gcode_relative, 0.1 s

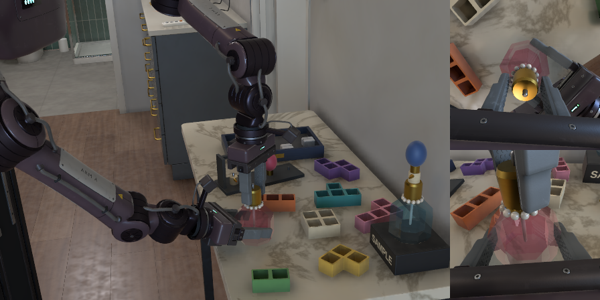R 550 -3 34, 70 63 -34, 67 -74 0, 76. L 550 -4 107, 0 0 -100, -36 -93 0, 42. Base. Camera 756 -1039 657, -23 89 -39, 97 22 -5

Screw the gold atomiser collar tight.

T1 G91 G1 X0.0 Y0.0 Z0.0 A0.0 B0.0 C0.0 S65.0
T2 G91 G1 X0.0 Y0.0 Z0.0 A0.0 B0.0 C11.5 S41.8
